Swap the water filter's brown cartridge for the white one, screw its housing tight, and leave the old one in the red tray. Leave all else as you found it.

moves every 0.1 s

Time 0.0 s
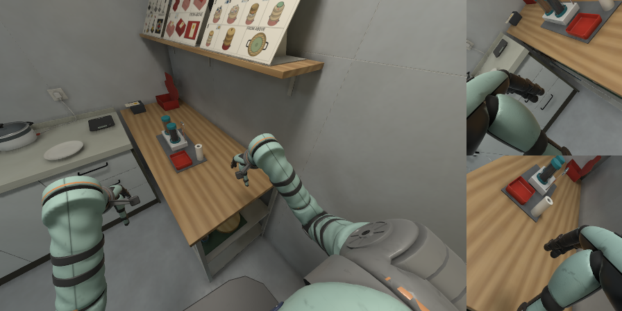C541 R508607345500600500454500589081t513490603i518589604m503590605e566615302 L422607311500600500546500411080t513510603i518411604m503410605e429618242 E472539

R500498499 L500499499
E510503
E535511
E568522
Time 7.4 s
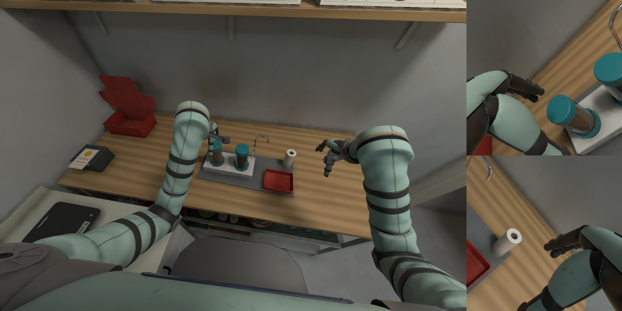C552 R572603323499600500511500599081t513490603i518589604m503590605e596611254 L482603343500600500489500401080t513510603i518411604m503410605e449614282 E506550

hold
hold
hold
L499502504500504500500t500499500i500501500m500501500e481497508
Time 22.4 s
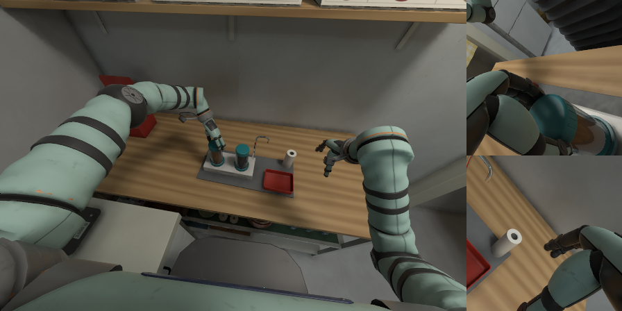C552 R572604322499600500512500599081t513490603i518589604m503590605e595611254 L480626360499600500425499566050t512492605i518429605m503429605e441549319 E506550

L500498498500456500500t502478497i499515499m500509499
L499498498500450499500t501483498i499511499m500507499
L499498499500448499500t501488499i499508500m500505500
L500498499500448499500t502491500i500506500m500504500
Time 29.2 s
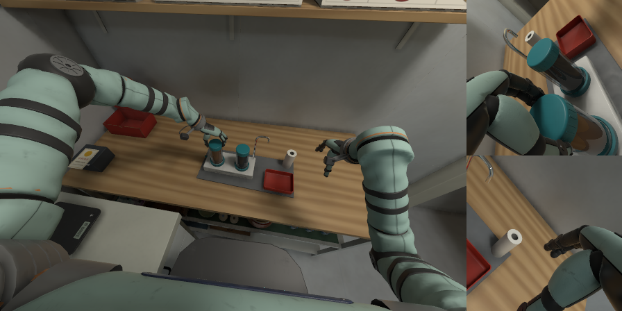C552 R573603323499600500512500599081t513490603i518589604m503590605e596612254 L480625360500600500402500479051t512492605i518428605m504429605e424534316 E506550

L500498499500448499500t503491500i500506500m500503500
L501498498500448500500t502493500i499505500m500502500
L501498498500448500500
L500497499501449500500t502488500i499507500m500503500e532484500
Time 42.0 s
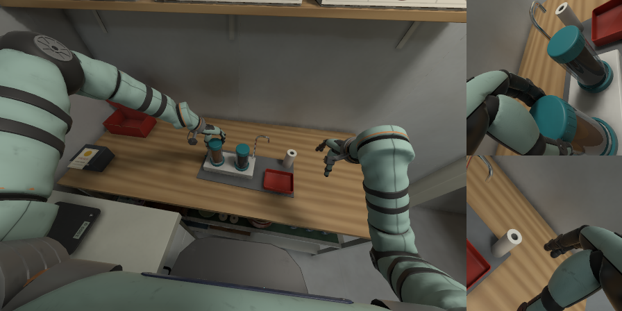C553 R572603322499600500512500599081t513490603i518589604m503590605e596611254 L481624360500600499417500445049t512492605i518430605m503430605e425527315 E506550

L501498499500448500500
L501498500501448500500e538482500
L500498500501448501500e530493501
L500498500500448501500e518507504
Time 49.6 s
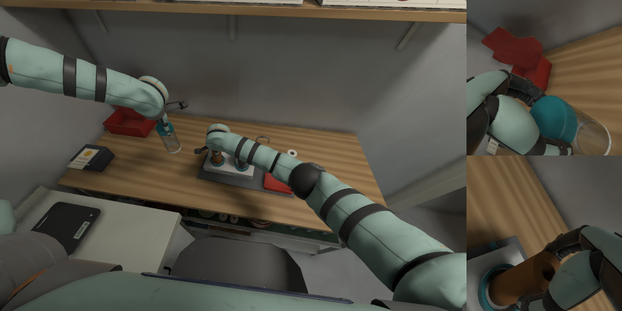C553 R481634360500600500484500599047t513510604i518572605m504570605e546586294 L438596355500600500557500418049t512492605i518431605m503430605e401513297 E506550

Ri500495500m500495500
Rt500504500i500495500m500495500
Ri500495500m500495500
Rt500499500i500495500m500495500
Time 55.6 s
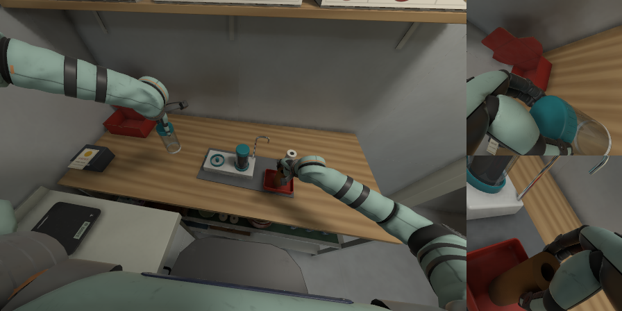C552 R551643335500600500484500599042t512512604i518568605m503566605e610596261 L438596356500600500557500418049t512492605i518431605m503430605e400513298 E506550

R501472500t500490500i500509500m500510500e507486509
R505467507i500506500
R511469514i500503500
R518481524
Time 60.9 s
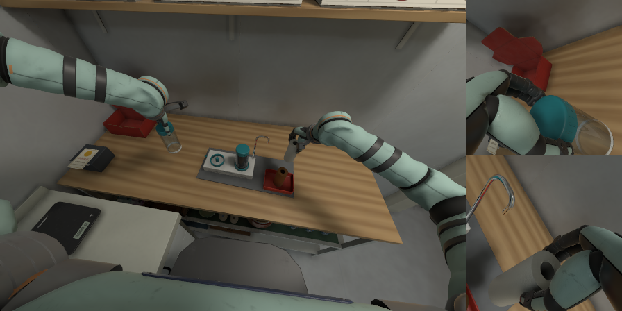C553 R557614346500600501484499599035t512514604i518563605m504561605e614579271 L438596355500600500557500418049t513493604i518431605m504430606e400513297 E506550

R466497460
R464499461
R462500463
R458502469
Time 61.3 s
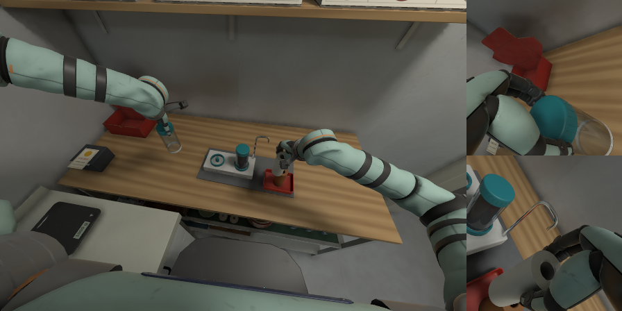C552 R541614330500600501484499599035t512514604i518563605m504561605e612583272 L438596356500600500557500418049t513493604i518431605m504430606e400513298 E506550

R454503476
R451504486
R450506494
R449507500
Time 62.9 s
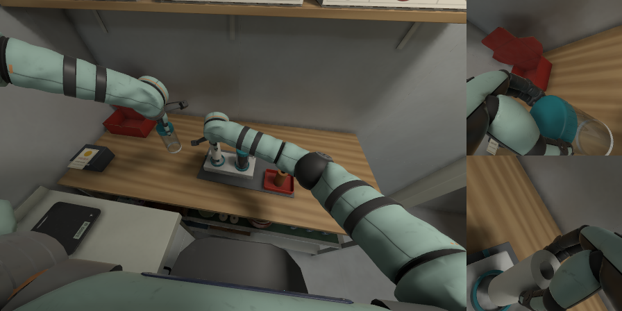C553 R481624360501600499484501599035t513514604i518563605m504561605e549580298 L438596355500600500557500418049t513493604i518431605m504430606e401513297 E506550

R501498502
hold
Lm500513497
hold
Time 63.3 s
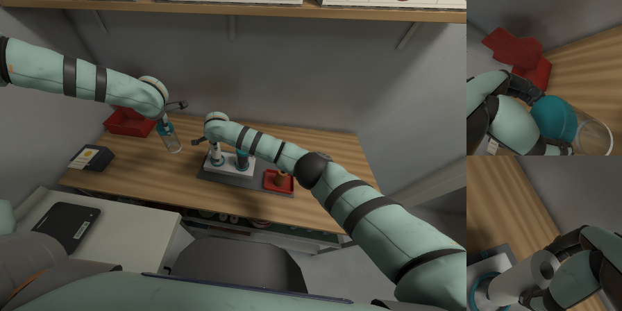C553 R481623360500600500484500599035t513514604i518563605m504561605e549580298 L438596355500600500557500418049t513493604i518431605m504430606e401513297 E506550

Rt501521495
hold
R502498499
hold
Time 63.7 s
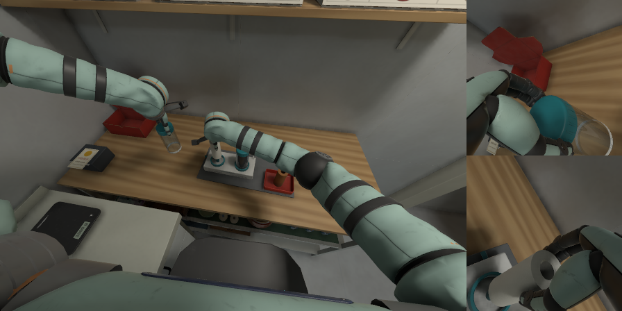C553 R481623360500600500484500599035t512515604i518563605m504561605e549580298 L438596355500600500557500418049t513493604i517431605m504430606e401513297 E506550

hold
hold
R501505498
R500511498
R500511498e498501499
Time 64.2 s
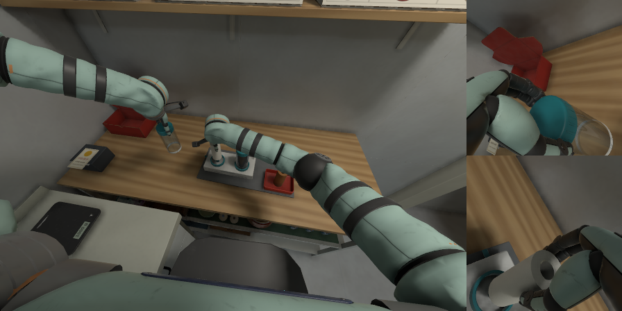C553 R481626360500600500484500599035t512515604i518563605m504561605e548581297 L438596355500600500557500418049t513493604i517431605m504430606e401513297 E506550

R501509499
R501508499
R501509498
R501508498
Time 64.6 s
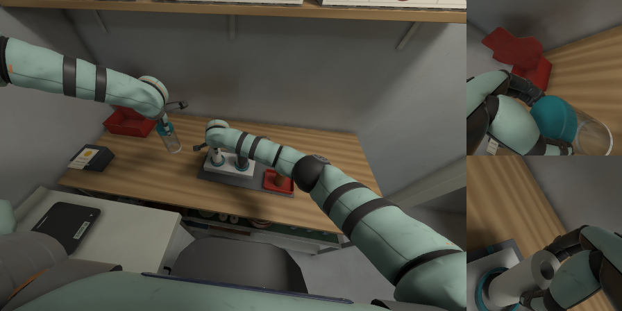C553 R480631360500600500484500599035t512515604i518563605m504561605e548582297 L438596355500600500557500418049t513493604i517431605m504430606e401513297 E506550

R501507499
R501506499
R502505498 Lt502463490
R501502498
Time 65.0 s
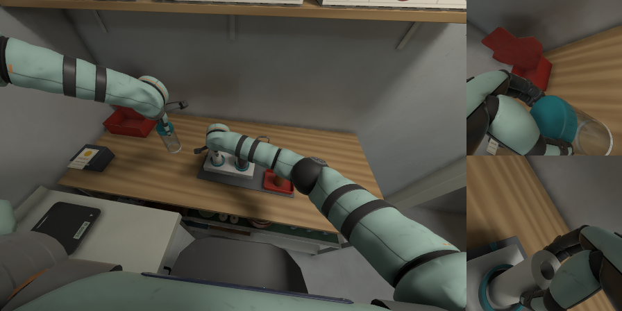C553 R481634360500600500484500599035t512515604i518563605m504561605e547583296 L438596355500600500557500418049t513493604i517431605m504430606e401513297 E506550

hold
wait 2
Rt502511499i499493499m500497500
R501499498t501500500i500500501m500499500
R501498498t500499500i500501500m500501500
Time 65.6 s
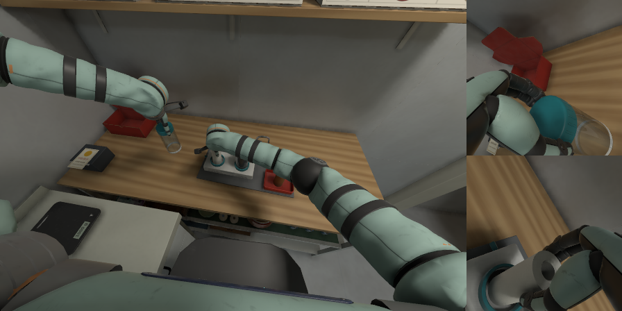C553 R481634360500600500484500599038t512513604i518565606m504562605e547583296 L438596355500600500557500418049t513492604i517431605m504430606e401513297 E506550

Rt500499500i500501500m500502500
R500497499t500498500i500502500m500502500
R500493499t500498500i500503500m500503500
R501481498t501492500i500508500m500509500
R503470496t501488500i500512500m500514500
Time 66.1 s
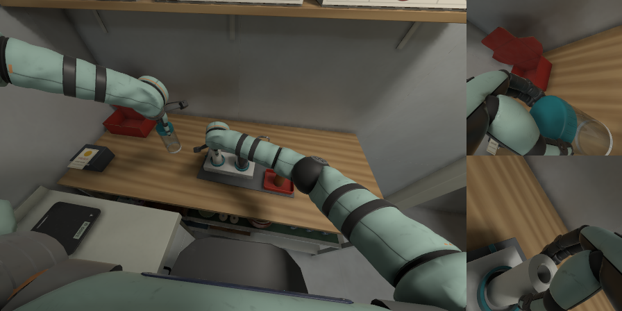C553 R480631360500600500484500599045t512510605i518568606m504566605e548582296 L438596355500600500557500418049t513492604i517431605m504430606e401513297 E506550

R508466490
R513469480m500508500e523497504
R521480469
R527492461
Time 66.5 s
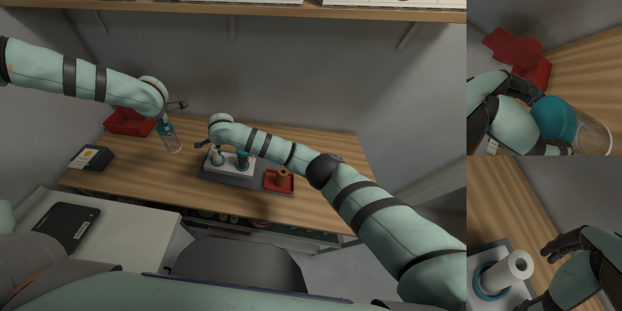C553 R486619352500600501484499599066t512500605i518578606m504578605e558582297 L438596355500600500557500418049t513492604i517431605m504430606e401513297 E506550

R529497458
R530498458 L503498499t501463491i500524495
R533498460 L511498500500497500500
R537497464 L521498501500494500500
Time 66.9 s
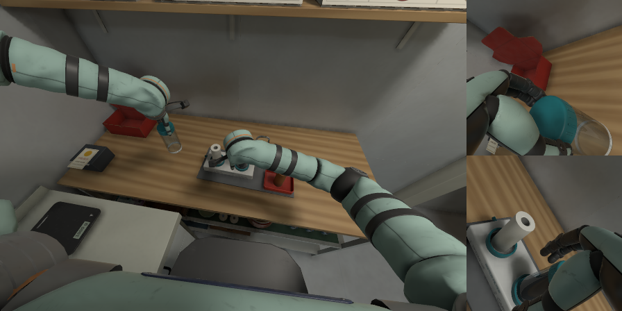C553 R499618335499600501484499599067t512499604i518578606m504579605e574590292 L440596356501600500558499419049t511492604i519431605m504430606e403513299 E506550

R542497470499501500500 L533497503501491501500
R546497476499503499500e541500483 L542497504501488501500
R549496481499503499500 L546498505500486500500t505463491i498523495
R549496486499503500500 L546498505500486500500
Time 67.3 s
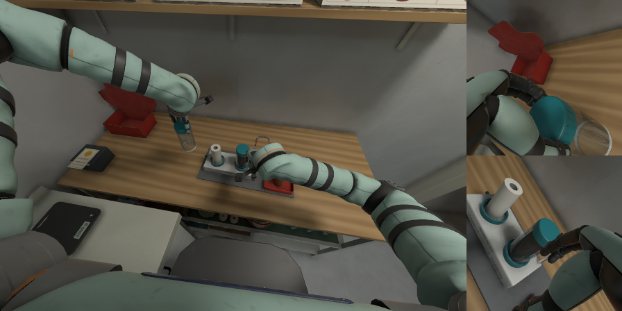C553 R518617324499600501486499599067t512499604i518578606m504579605e592591283 L456596358500600500572500430049t510492604i519431605m504430606e421511307 E506550

R549496489499503500500 L544499504500488500500
R549495491499503499500 L540499503501490500500
R549495492499504499500 L534500502
R549496492499504499500 L527501502500499499500
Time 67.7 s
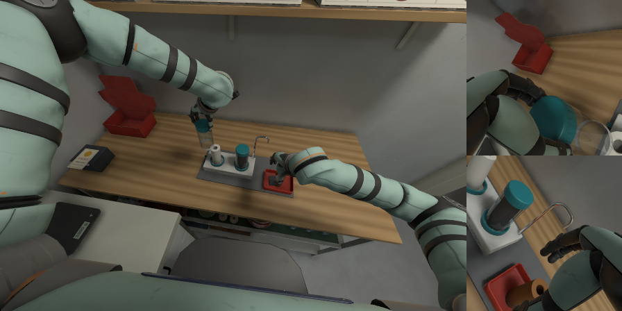C553 R539615320499600501491499600067t512499604i518578606m504579605e610586271 L474597360499600500581501442049t511493604i519431605m504430606e440512312 E506550

R548496492499503499500 L519502501500500499500
R545495493500503500500 L513501501t505463490m500513497
R540495493500503500500 L507500500
R533496494
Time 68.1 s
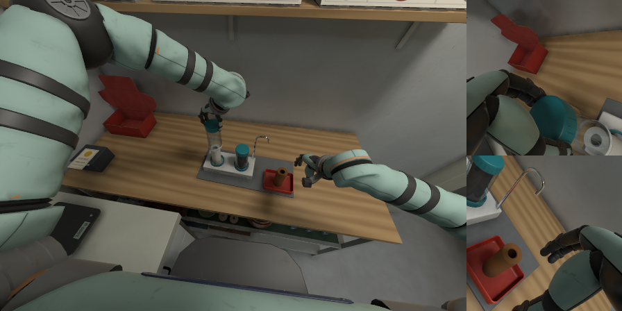C552 R559614317499600500496500600067t512499604i518578606m504579605e624577255 L481598361500600500581500442049t512493604i519431605m504430605e446515313 E506550

R524497496500501499500 L498498499
R517497497500502499500
R509498498
hold
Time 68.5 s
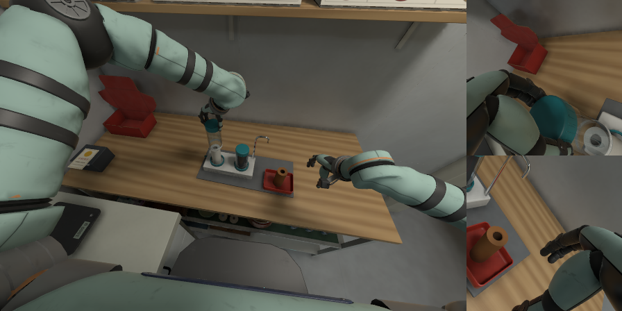C552 R568613316500600500498500600067t512499604i518578606m504579605e629571248 L481598361500600500581500442049t513492604i519431605m503430605e446515313 E506550

R499498499
hold
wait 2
R498499499 L498498499
R497499499 L497498499
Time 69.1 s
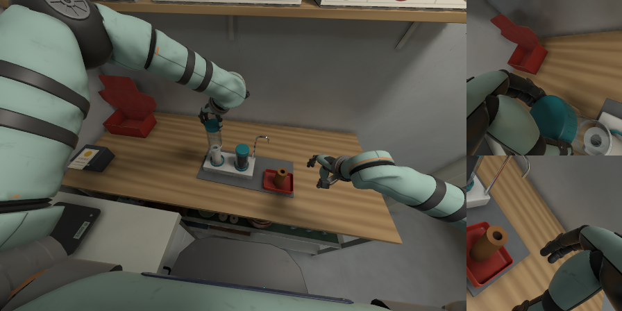C552 R567613316500600500498500600067t512499604i518578606m504579605e629571248 L480598361500600500581500442049t513492604i519431605m503430605e446515313 E506550

hold
hold
hold
R499498499 L498504499
L498510499
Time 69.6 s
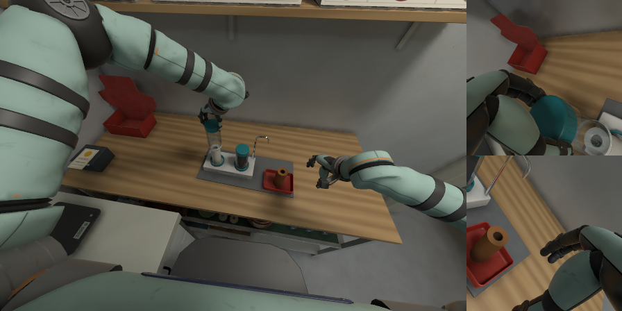C552 R567613316500600500498500600067t512499604i518578606m504579605e628572249 L480599361500600500581500441049t513492604i519431605m503430605e445515313 E506550

L498511499500499500500
L498510499500498500500
L499508499500495500500
L499508499500492500500t505463490i498524495
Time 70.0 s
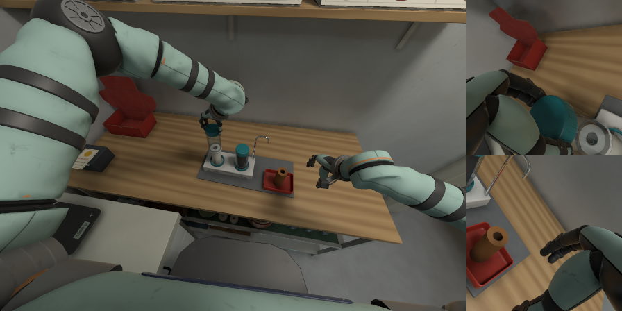C553 R567613316500600500498500600067t512499604i518578606m504579605e629572249 L480604361500600500583500445049t513492604i519431605m503430605e447518314 E506550

L499508499500490500500
L498509499500489500500
L498509499501488500500
L499509499501488500500
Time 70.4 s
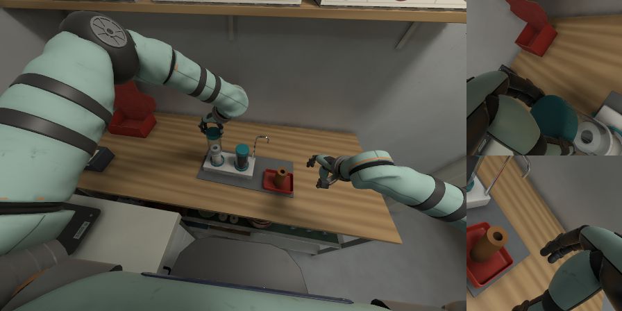C552 R567613316500600500498500600067t512499604i518578606m504579605e628572249 L480609361500600500591500460049t515493605i517431605m503431605e452522315 E506550

L499509499500488500500
L498509499500488500500t501463490e514509500
L498509499500488500500e518508499
L499509499500488500500e521507497
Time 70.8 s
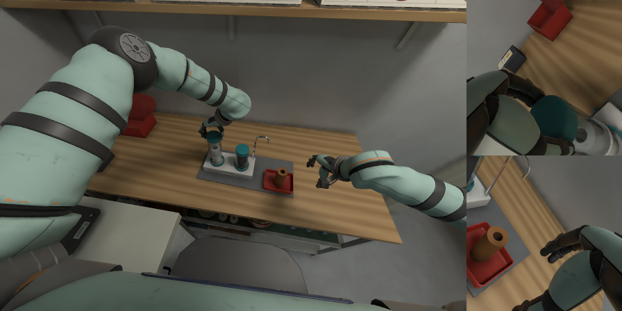C553 R567613316500600500498500600067t512499604i518578606m504579605e629572249 L480613361500600500597500475049t515493605i517431605m503431605e458526315 E506550

L499509499500489500500e521508497
L499508499501489499500e517507497
L498507499501490500500e514509498
L498506499500491500500e511511499
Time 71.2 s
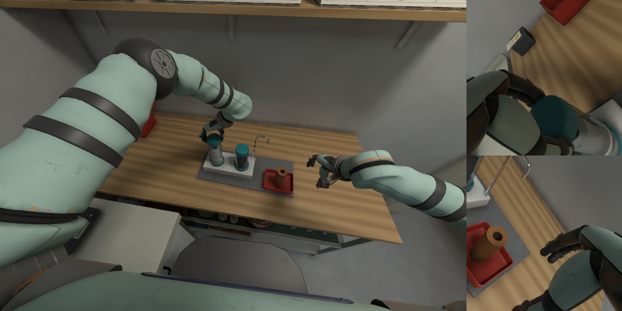C553 R567613316500600500498500600067t512499604i518578606m504579605e628572249 L479618361500600500600500494049t514493605i517431605m503431605e465529313 E506550

L499508499t501463490e508511499
L499509499
L499505499501499500500
hold
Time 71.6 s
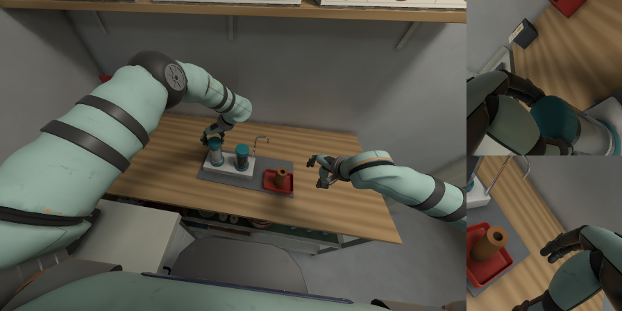C553 R567613316500600500498500600067t512499604i518578606m504579605e628572249 L480622361500600500600500499049t513493604i517431605m503430605e468533313 E506550

hold
Lt501463491
hold
L499499498
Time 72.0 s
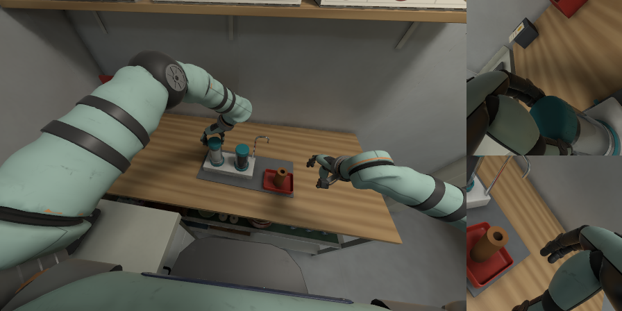C552 R567613316500600500498500600067t512499604i518578606m504579605e628572249 L480622361500600500600500499049t513493605i517431605m503430605e468533313 E506550

L500500498
L500501498
L499502499
L499502499
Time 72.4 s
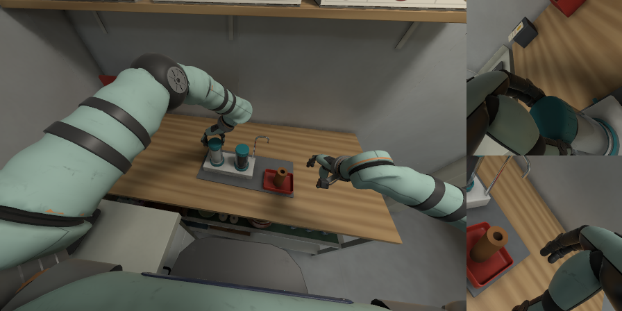C552 R567613316500600500498500600067t512499604i518578606m504579605e628572249 L480623361500600500600500499049t512493605i517431605m503430605e468534313 E506550

L499502498
L498501498
L498501499
hold
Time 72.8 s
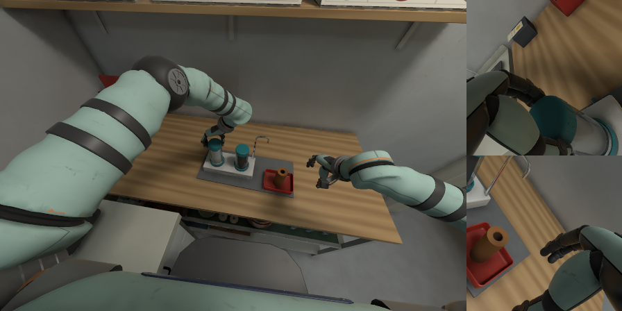C552 R567613316500600500498500600067t512499604i518578606m504579605e629572248 L480624361500600500600500499049t512492605i518431605m503430605e468534314 E506550

hold
hold
L499500498499504500500t502466492i499522496m501512498
L500500498499509500500t501471494i499519497m502510498
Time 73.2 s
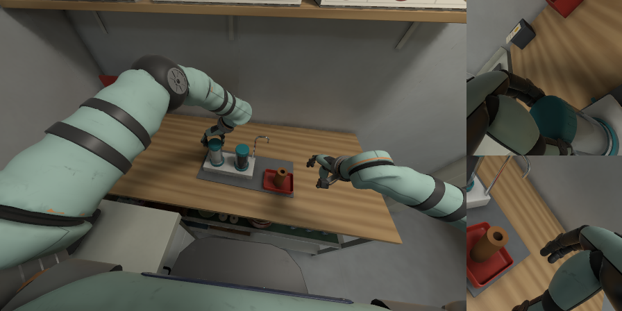C552 R567613316500600500498500600067t512499604i518578606m504579605e628572249 L480624361500600500600500495049t513492605i518430605m503430605e468534314 E506550

L499500498500517500500t500474495i499517497m502509498e490495503
L499500498500526500500t500476496i499516497m501509498e480492505
L499500498500538500500t500478497i499515498m501508499
L499500498500549500500t500479498i499514499e471483503
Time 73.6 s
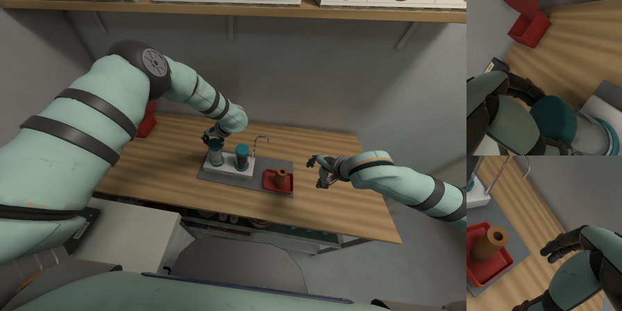C552 R567614316500600500498500600067t512499604i518578606m504579605e628572249 L480624361499600500587501450050t512493604i518430605m504430605e461529315 E506550

L499500497500555499500t500480498i499513499m501507499e452493507
L499500497500556499500i499512499e435507508
L498500498500555499500t499481498e436513504
L498500498500555499500
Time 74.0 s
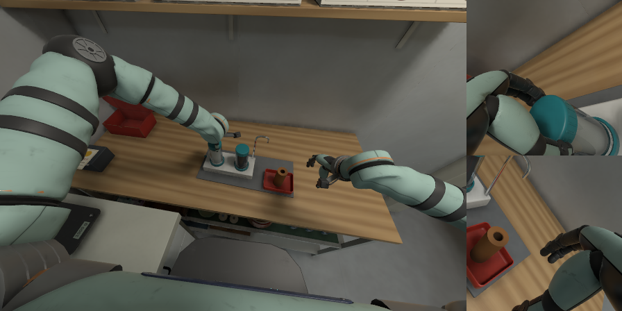C553 R567613316500600500498500600067t512499604i518578606m504579605e629572249 L480624360499600500521500402051t513493605i518430605m504430605e438529317 E506550

L498499498500555499500
L498500498500555499500e462500492
L497500498500556499500t499482498m500507499
L497500498500556499500
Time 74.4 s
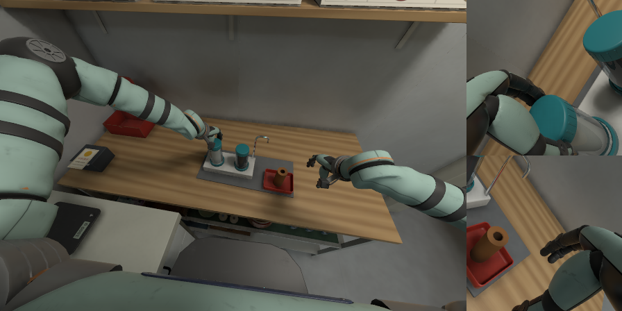C552 R567613316500600500498500600067t512499604i518578606m504579605e629572249 L480624360500600500442500419050t513493605i518429605m504429605e422529315 E506550

L497499499500555499500
L497499499500555499500m501507499e527495505
L498499500500556500500e518513507
Re499500501 L498499500500555501500e508528508
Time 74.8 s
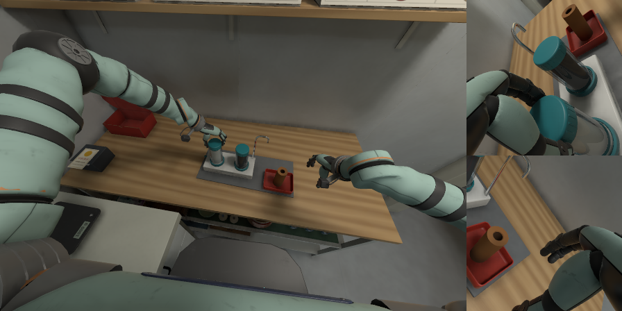C552 R567613316500600500498500600067t512499604i518578606m504579605e628572249 L480624360501600500402501479051t513493605i518430605m504430605e430527316 E506550

L497499500500555500500e506539508
L496499500500555501500e516543508
L497499501500555501500e530546506
L497500501500551501500
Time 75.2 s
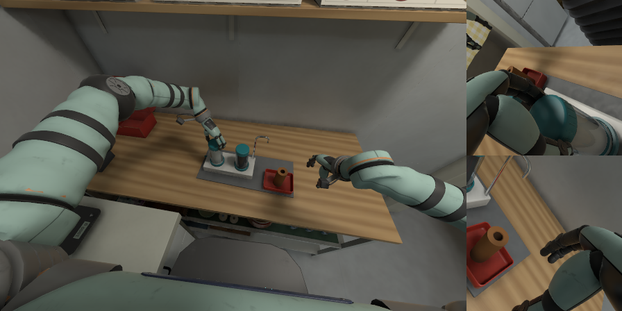C552 R567613316500600500498500600067t512499604i518578606m504579605e629571249 L480624360500600500425500566051t513492605i518429605m504428606e437544319 E506550

L498499500500531500500
hold
hold
hold
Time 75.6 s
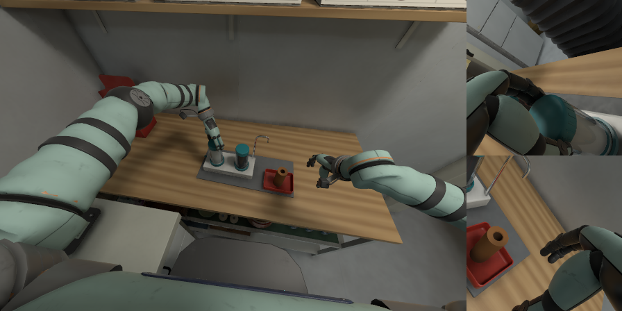C552 R567613316500600500498500600067t512499604i518578606m504579605e629572249 L480624360501600500438501578050t512492605i518429605m504428606e444550319 E506550

L499498499500500500500
hold
hold
hold
L499499499501502500500t500486499i499511499m500507499
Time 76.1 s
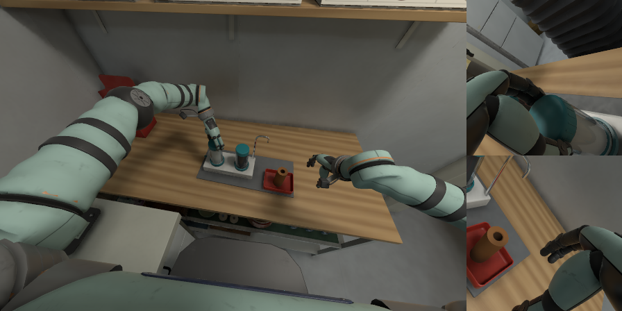C553 R567613316500600500498500600067t512499604i518578606m504579605e629572249 L480624360501600500438501578050t512492605i518429605m504428606e444550319 E506550

L498499500t500494500i500505500m500503500
L498499500500497501500t500501500i500499500m500499500e496504500
L498499500500489501500i500499500
L498499500500472500500t500502500i500499500m500498500
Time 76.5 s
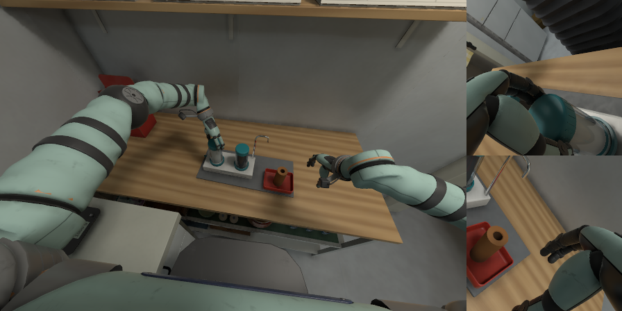C553 R567613316500600500498500600067t512499604i518578606m504579605e628571249 L479624360499600500429499571054t512493605i518426605m504426606e441550319 E506550

L498499499500456499500t500502500i499498500m500498500
L498498499501449499500t500505500i499497500m500496500
L499497499501447499500t500507500i499493500m500493500
L500497498500447499500i499494500m500495500
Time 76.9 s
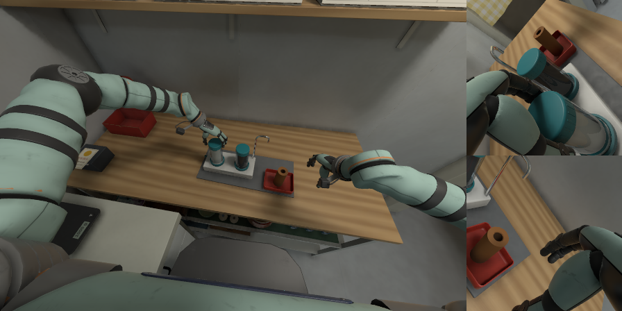C553 R567613316500600500498500600067t512499604i518578606m504579605e629571248 L480624360499600500400499502065t512499605i518421605m504421606e423539317 E506550

L501497498500447499500i500497500m500498500
L501498499500447499500i500501500
L501498499500448499500
L500498499500448500500e543469500
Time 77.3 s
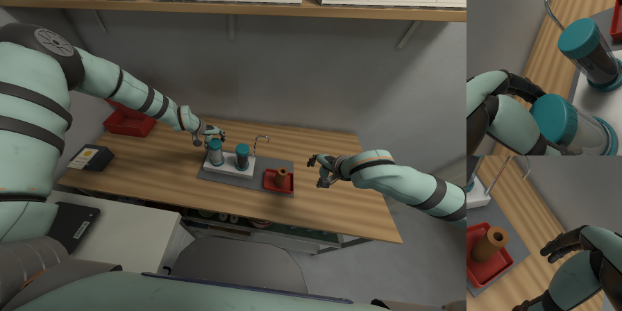C553 R567613316500600500498500600067t512499604i518578606m504579605e629571249 L480624360501600499428500431068t512501605i518420605m504420606e426525315 E506550

L499497500501447500500e545476499
L498498500501447501500e536489500
L497499499501447501500e524502502
L498499498500447501500e514514505
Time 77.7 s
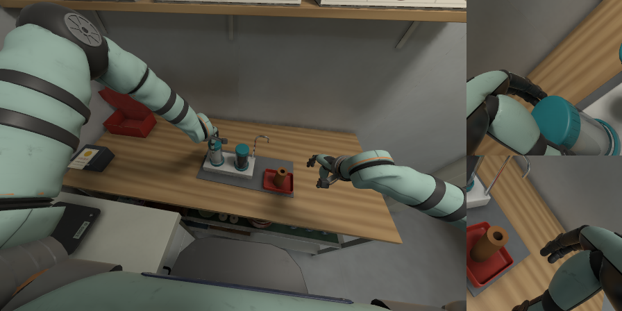C553 R567613316500600500498500600067t512499604i518578606m504579605e628571249 L480624361502600501500501400068t512501605i518421605m504420606e440520315 E506550

L498500497499448501500e509522507
L498499498499448501500e510528508
L499499498499448501500
L500499497500448501500
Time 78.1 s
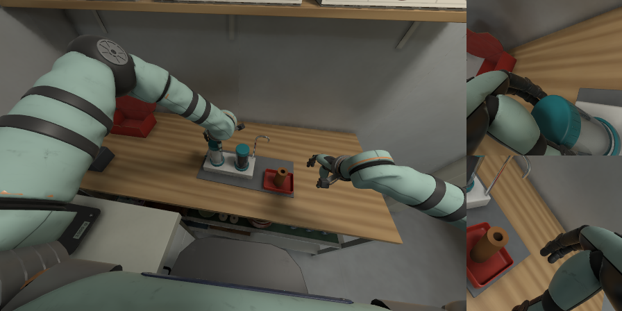C553 R567613316500600500498500600067t512499604i518578606m504579605e629572248 L479624361501600500571499430068t512501605i518421605m504420606e446529317 E506550

L501498498500447501500
L500499497499447501500e544516496
L499500497499451501500e553511489
L501497500501470500500e537506490
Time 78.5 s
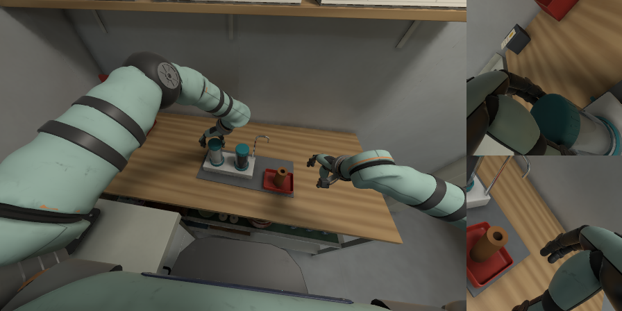C553 R567613316500600500498500600067t512499604i518578606m504579605e628571248 L479624360500600500600500495068t512501605i518421605m504420606e464533314 E506550

L502496501501490500500
hold
hold
L498498499501501500500t500498500i500502500m499502500
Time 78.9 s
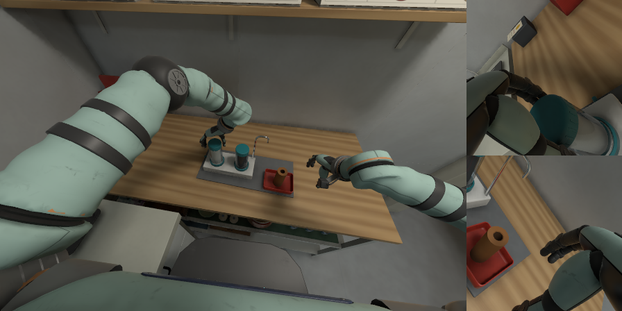C552 R567613316500600500498500600067t512499604i518578606m504579605e628572249 L480624360500600500600500499068t512501605i517421605m504420606e468535314 E506550

L499498499501503500500t500492500i500504500m499508500
Lt500496500i500504500m500509500
Lt500496500i500505500m500504500
Lt500496500i500505500m500504500
